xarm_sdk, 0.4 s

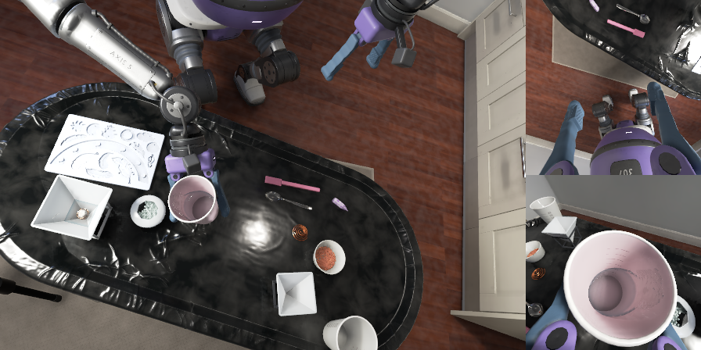R 632 -396 664, 83 -13 -55, -34 -89 -30, 86. L 512 -46 853, 0 0 -100, 0 -100 0, 100. Camera 763 -483 1270, -23 36 -90, 42 87 24
right.set_servo_cartesian([631.9, -395.8, 663.9, -151.0, -51.3, -44.2])
right.set_gripper_position(732)
left.set_servo_cartesian([511.7, -45.8, 853.3, -180.0, 0.0, 0.0])
left.set_gripper_position(850)

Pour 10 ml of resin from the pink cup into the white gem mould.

right.set_servo_cartesian([670.1, -323.6, 648.2, -170.8, -54.6, -20.3])
right.set_gripper_position(719)
left.set_servo_cartesian([511.6, -45.7, 853.3, -180.0, 0.0, 0.0])
